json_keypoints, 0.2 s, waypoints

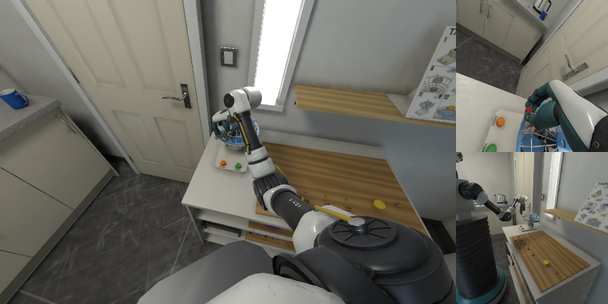R 573 -253 215, 0 0 -100, 79 61 0, 5, tips 15 35 124, 24 56 125, 6 54 125, -10 42 58, -22 41 53. Base. Head -26 47. Camera 72 -39 705, 60 -30 -74, -44 -90 1
{"arm": {"points": [573.3, -253.8, 334.9, 562.7, -261.1, 214.9, 582.9, -245.6, 214.9], "thumb": [15.4, 34.6, 124.4], "index": [23.6, 56.2, 125.4], "middle": [5.8, 54.1, 125.4], "ring": [-10.3, 42.5, 57.8], "little": [-21.7, 41.0, 52.5]}, "base": [0.0, 0.0, 0.000], "head": [-0.455, 0.822]}

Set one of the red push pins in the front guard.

{"arm": {"points": [617.5, -247.7, 335.9, 608.3, -253.1, 215.9, 626.1, -243.9, 215.8], "thumb": [16.4, 43.1, 122.4], "index": [23.3, 50.9, 124.2], "middle": [5.5, 51.2, 124.2], "ring": [-10.3, 42.5, 56.8], "little": [-21.6, 42.0, 51.5]}, "base": [-0.1, 0.0, 0.000]}
